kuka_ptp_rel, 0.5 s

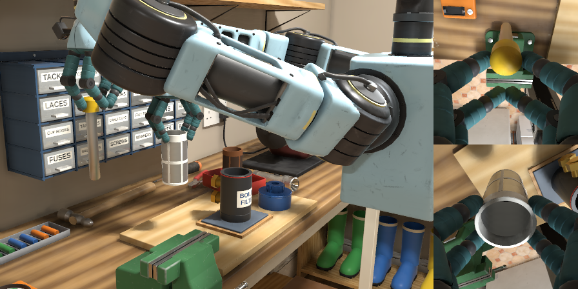R joints 101 -4 -85 55 -83 100 -3, 513 56 244, 0 0 -100, -45 -89 0, 39, tips 20 -27 130, 19 28 131, -19 27 131, -19 -28 131. L joints 125 56 -99 89 -70 110 -51, 467 304 349, 0 -1 -100, 5 -100 1, 22, tips 19 19 131, 19 -19 131, -19 -6 127, -19 6 127. Torso joints 729. Base. Camera -144 830 474, 56 -79 -24, -82 -58 1

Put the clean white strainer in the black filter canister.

R: PTP_REL {A1 -0.79, A2 13.09, A3 3.95, A4 19.50, A5 0.85, A6 2.83, A7 -54.67}
R: GRIP(23.6)
L: GRIP(6.8)
